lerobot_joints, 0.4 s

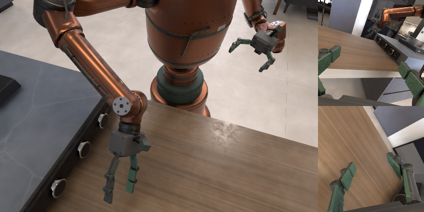R joints 90 89 -104 97 -130 51 23, 655 -569 119, 56 -43 -71, 27 -71 64, 82. L joints -10 38 -9 130 -75 45 -61, 382 73 202, 36 -93 -7, -92 -37 13, 138. Torso joints 317. Camera 942 -571 815, -59 27 -76, 41 91 0
{"right_j1.pos": 90.2, "right_j2.pos": 88.6, "right_j3.pos": -103.9, "right_j4.pos": 97.4, "right_j5.pos": -129.8, "right_j6.pos": 50.6, "right_j7.pos": 23.3, "right_grip.pos": 60, "left_j1.pos": -9.7, "left_j2.pos": 37.6, "left_j3.pos": -8.7, "left_j4.pos": 130.1, "left_j5.pos": -74.8, "left_j6.pos": 44.6, "left_j7.pos": -60.7, "left_grip.pos": 100, "t1.pos": 317.4}

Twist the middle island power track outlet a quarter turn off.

{"right_j1.pos": 92.0, "right_j2.pos": 83.0, "right_j3.pos": -105.5, "right_j4.pos": 98.1, "right_j5.pos": -126.2, "right_j6.pos": 74.2, "right_j7.pos": 24.1, "right_grip.pos": 60, "left_j1.pos": -9.7, "left_j2.pos": 37.6, "left_j3.pos": -8.7, "left_j4.pos": 130.1, "left_j5.pos": -74.8, "left_j6.pos": 44.6, "left_j7.pos": -60.7, "left_grip.pos": 100, "t1.pos": 317.4}
